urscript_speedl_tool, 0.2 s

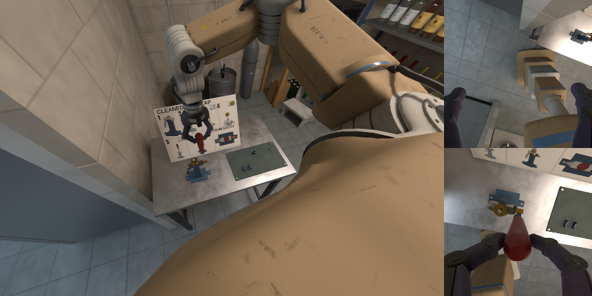R -85 441 359, 0 100 0, 90 0 44, 23, tips 0 -20 145, 0 19 146. L -401 122 56, 0 100 0, 76 0 65, 126, tips 0 75 146, 0 -74 147. Base. Head -40 54. Camera 735, 0 81 58, 100 0 0

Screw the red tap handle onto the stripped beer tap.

speedl(in_tool([0.013, -0.167, 0.003, -0.01, -0.01, -0.39]), a=5) # right
rq_move(239) # right
set_thumb([0.000, 0.000, 0.000]) # right
set_index([0.000, 0.000, 0.000]) # right
speedl(in_tool([0.000, -0.006, 0.001, 0.00, 0.00, 0.00]), a=5) # left
rq_move(0) # left
set_thumb([0.000, 0.000, 0.000]) # left
set_index([0.000, 0.000, 0.000]) # left
set_base([0.000, 0.000, 0.00])
set_head([0.00, 0.00])
